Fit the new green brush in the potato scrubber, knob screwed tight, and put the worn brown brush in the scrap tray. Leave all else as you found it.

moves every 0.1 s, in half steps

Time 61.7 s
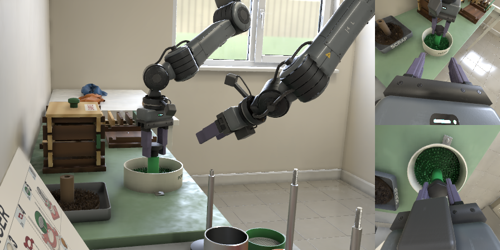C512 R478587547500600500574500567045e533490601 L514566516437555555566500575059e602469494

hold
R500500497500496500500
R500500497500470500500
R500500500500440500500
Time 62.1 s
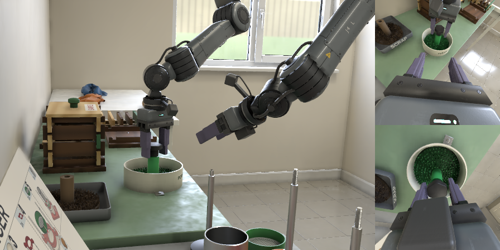C512 R479587547500600500567500574053e532491602 L514566516437555555566500575059e602469494

R499500501500416500500
R497498500500400500500
R500500500500394500500
R500500500500394500500
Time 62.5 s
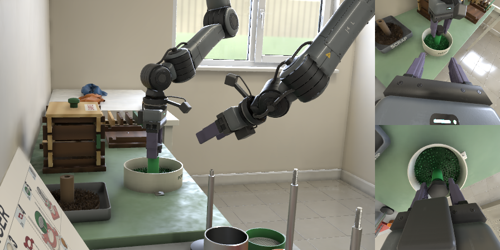C512 R479587547500600500502500600053e524493613 L514566516437555555566500575059e602469494

R500500500499394499500
R500500500499394499500
R500500500500392500500e449502534
R500500500500392500500
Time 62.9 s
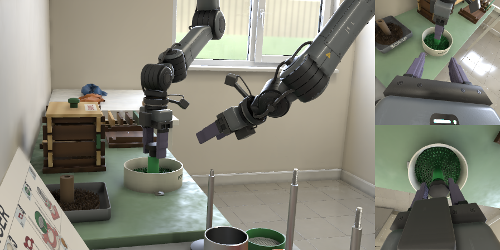C512 R479587547500600500428499570053e514494621 L514566516437555555566500575059e602469494

R499500501499394499500
R500500500499394499500
R499500499500394500500
R499500499500394500500
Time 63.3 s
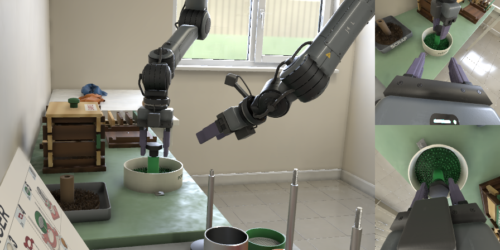C512 R479587547499600500400499495053e502494625 L514566516437555555566500575059e602469494

R500500500501394499500
R500500500501394499500
R500500500500394497500
R500500500499394499500
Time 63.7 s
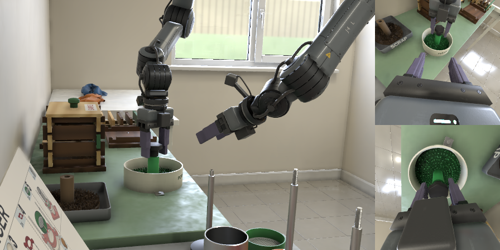C512 R479587547500600500435500424053e489492625 L514566516437555555566500575059e602469494

R500500500500392500500
R500500500500392500500
R499500499501394499500
R500500500501394499500
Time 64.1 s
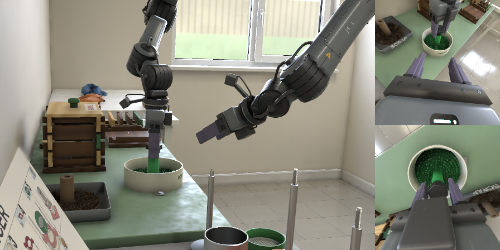C512 R479587547499600500512500401053e474488621 L514566516437555555566500575059e602469494

R501500499500392497500
R500500500500392500500
R499498499500394500500
R501498499501394499500
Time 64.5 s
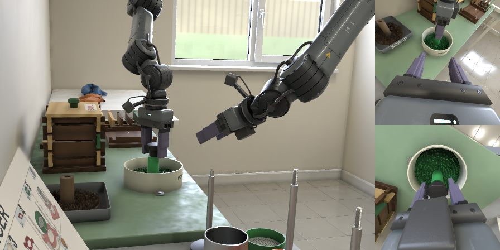C512 R479587547499600500581500441053e461481614 L514566516437555555566500575059e602469494

R500500500501394499500
R500500500499394499500
R500500500499392499500
R500500500500396500500
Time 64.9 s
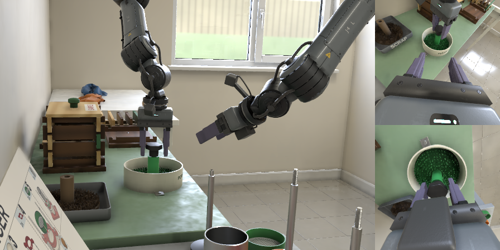C512 R479587547500600500598500519053e452474604 L514566516437555555566500575059e602469494

R500500497500410500500
R500500500500428500500e484480470
R500498500501458499500
hold
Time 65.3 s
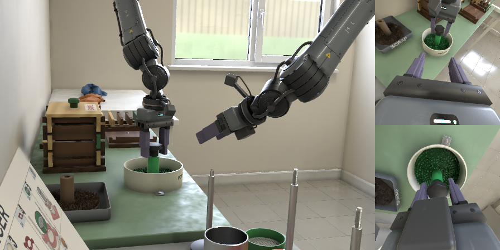C512 R479587547500600500574500567053e448469598 L514566516437555555566500575059e602469494

hold
R500502500500502500479
hold
hold
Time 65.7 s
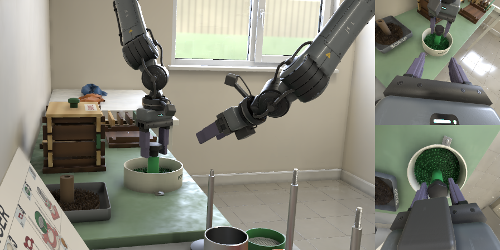C512 R478588547500600500574500567053e448469597 L514566516437555555566500575059e602469494

hold
hold
hold
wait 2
R503500500500528500500
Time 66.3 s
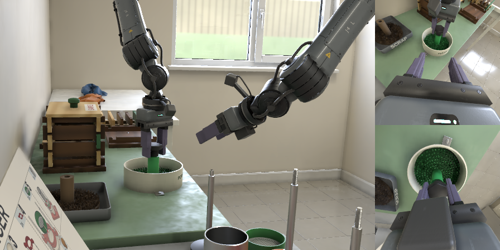C512 R478588547500600500574500567042e448469597 L514566516437555555566500575059e602469494

R503500500500560500500
R503500500500586500500
R503500500500602500500
R503500500500606500500
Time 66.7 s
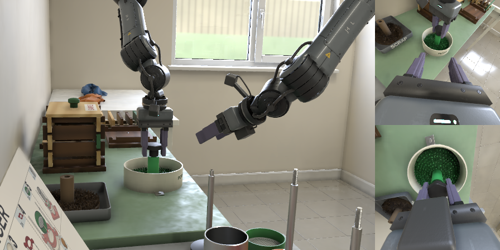C512 R478588547500600500599500514042e453475605 L514566516437555555566500575059e602469494

R503500500500608500500
R503500500500608500500
R503500500500608500500e551534542
R503500500500610500500
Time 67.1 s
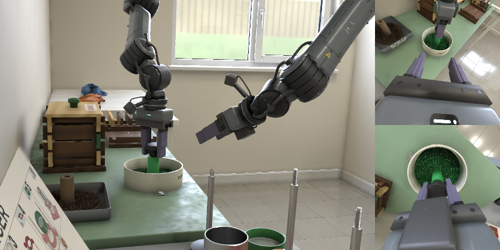C512 R478588547500600500578500438042e462482614 L514566516437555555566500575059e602469494

R503500500500610500500
R503500500501608501500
R503500500500608500500
R504500499500608500500
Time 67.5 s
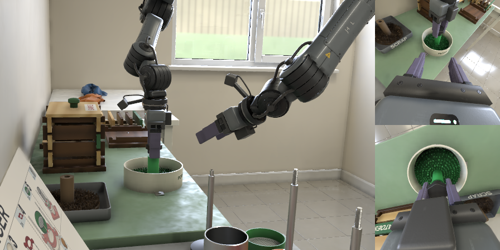C512 R478588547500600500508500400042e474488621 L514566516437555555566500575059e602469494

R504500499500610500500
R504500499500608500500
R504500499500608500500
R504500499500610500500
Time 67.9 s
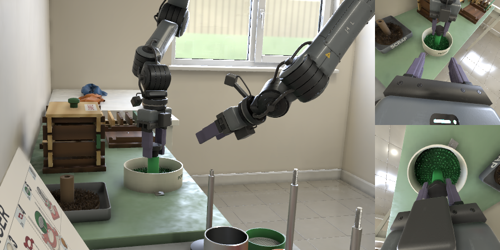C512 R478588547500600500433500426042e488492625 L514566516437555555566500575059e602469494

R504500499500610500500
R504500499500608500500
R504500499500608500500
R504500499500608500500
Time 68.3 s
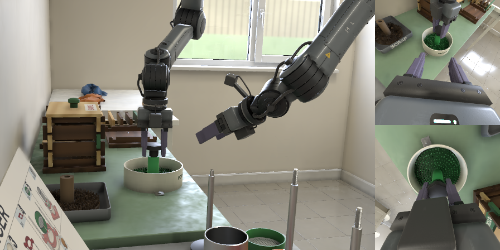C512 R478588547500600500400500498042e502494625 L514566516437555555566500575059e602469494

R504500499500608500500
R504500499500608500500
R504500499500610500500
R503500497500610500500
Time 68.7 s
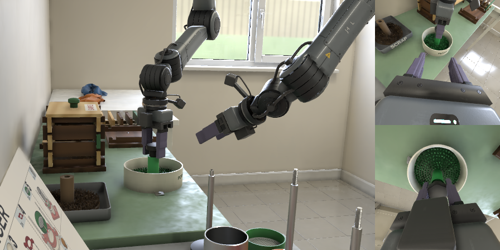C512 R478588547500600500430500571042e513494622 L514566516437555555566500575059e602469494

R503500497500608500500
R503500497500608500500
R503500497500608500500
R503500500500594500500
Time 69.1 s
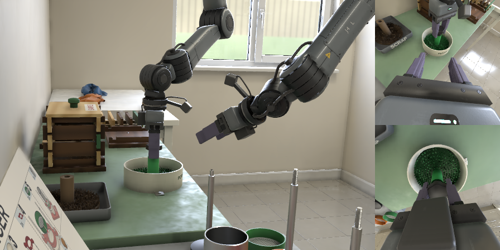C512 R478588547500600500504500600042e523494614 L514566516437555555566500575059e602469494

R503500500500578500500
R503500500500568500500
R503500500500564500500
R503500500500562500500
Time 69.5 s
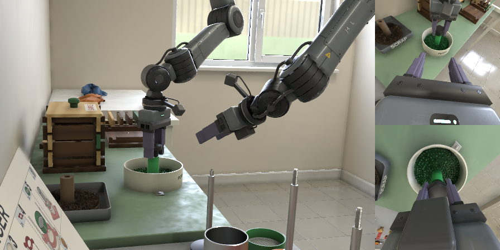C512 R478588547500600500553500585042e529492606 L514566516437555555566500575059e602469494

R503500500500564500500
R503500500500566500500e516492476
R503500500500564500500e506498494
R503500500500542500500
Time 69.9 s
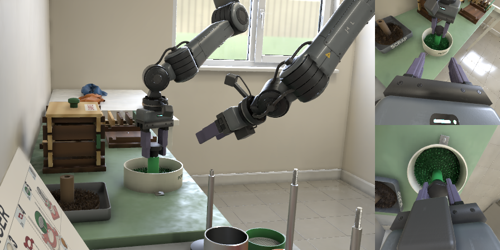C512 R478588547500600500583500556043e532491602 L514566516437555555566500575059e602469494

R503500500500522500500
hold
hold
R503500500500508500518
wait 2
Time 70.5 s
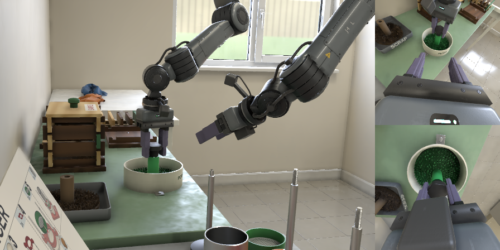C512 R478588547500600500586500551042e532491602 L514566516437555555566500575059e602469494

hold
hold
R500500500
hold
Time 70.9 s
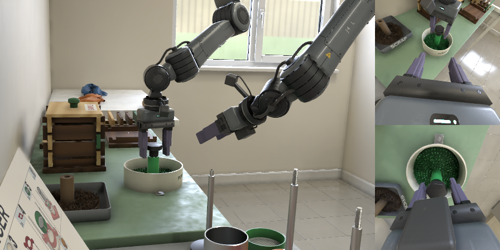C512 R479588547500600500587500549060e532491601 L514566516437555555566500575059e602469494

hold
R500488500
R500466500
R501450504496500501500
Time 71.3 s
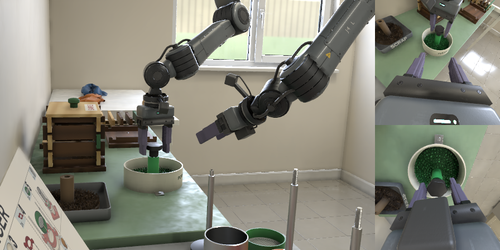C512 R479584547500600500588500548060e533491603 L514566516437555555566500575059e602469494

R506442511490500504500e531492545
R510448518480500508500e564478544
R513462524472500511500e600456527
R516472533469500514500e612442516
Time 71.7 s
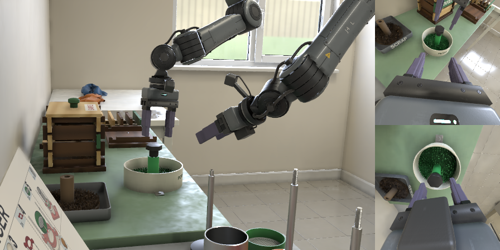C512 R480574551494599486587512548060e546486611 L514566516437555555566500575059e602469494

R514474537467500516500e596440517
R513474535466500517500e578444516
R514472534465500516500e562450511
R517470531466500514500e544462516
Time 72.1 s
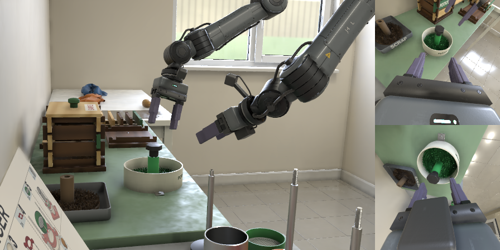C512 R483568559483591462585533542060e564474614 L514566516437555555566500575059e602469494

R516470533466500514500
R514474528470500513500
R513480521476500510500
R508486511483498506500
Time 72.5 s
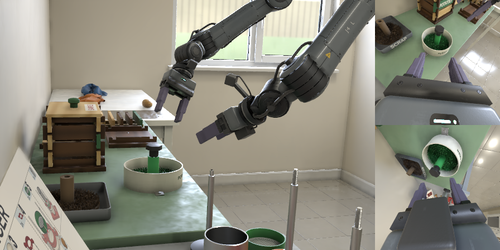C512 R487562565475579444581549532060e569469620 L514566516437555555566500575059e602469494

R503494506492498503500
hold
hold
hold
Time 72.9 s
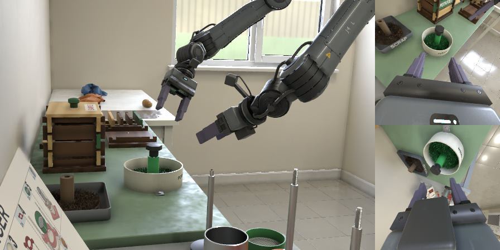C512 R487561566474576441580551531060e569469622 L514566516437555555566500575059e602469494

hold
hold
R499502499
hold
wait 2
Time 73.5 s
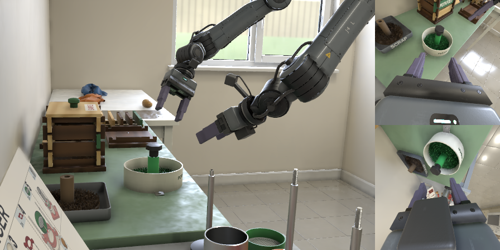C512 R487561566474576441580551531060e568469622 L514566516437555555566500575059e602469494

hold
hold
hold
hold
